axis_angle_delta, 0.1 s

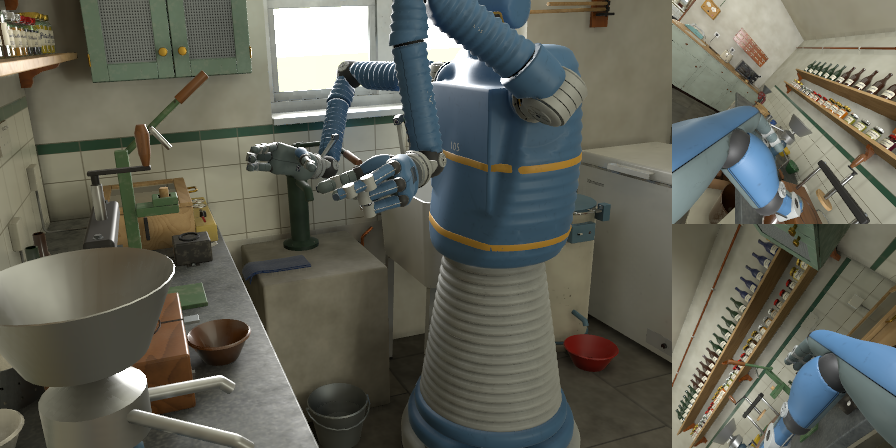R 605 -255 273, 31 95 7, 90 -31 29, 154, tips 26 -17 196, 37 167 199, 7 168 200, -22 168 194. L 638 394 328, 98 -1 -18, -3 -99 -11, 65, tips 27 -12 198, 27 -136 200, 11 -70 120, -18 -64 107. Camera 1000 1573 637, -28 -91 -30, -95 30 -4

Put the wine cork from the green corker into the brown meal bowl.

right position: -0.2 -0.3 -0.4; rotation: -0.05 0.86 -0.52 0.4
left position: 3.5 -2.6 0.1; rotation: 0.20 0.54 -0.82 11.6; gripper: 5.2; thumb: 0.0 -0.9 0.0; index: 0.0 1.1 0.0; middle: 0.0 0.0 0.0; ring: 0.1 0.0 0.0
